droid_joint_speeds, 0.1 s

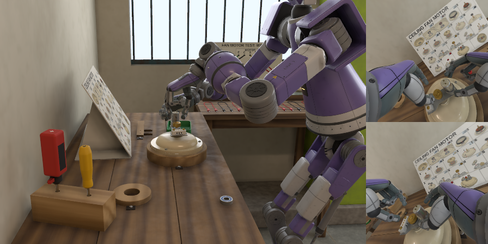R joints 44 40 -45 108 -141 22 -100, 506 -13 129, 10 91 -39, 99 -11 -1, 45, tips 14 17 124, 24 77 125, 6 76 125, -10 40 66. L joints 76 29 -61 118 24 -100 68, 502 56 168, 5 1 -100, -100 -7 -5, 19, tips 15 -22 124, 15 -70 125, 6 -44 74, -10 -40 65. Torso joints 457. Base. Camera 575 1310 509, -7 -95 -29, -100 7 1

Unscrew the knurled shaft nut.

[0.00, 0.00, 0.00, 0.00, 0.00, 0.00, 0.00, 0.53, 0.000, 0.000, 0.000, 0.000, 0.000, 0.000, 0.000, 0.000, 0.000, 0.000, 0.000, 0.000, 0.00, 0.00, 0.00, 0.00, 0.00, 0.00, 0.00, 0.76, 0.000, 0.000, 0.000, 0.000, 0.000, 0.000, 0.000, 0.000, 0.000, 0.000, 0.000, 0.000, 0.000, 0.000, 0.000, 0.00]
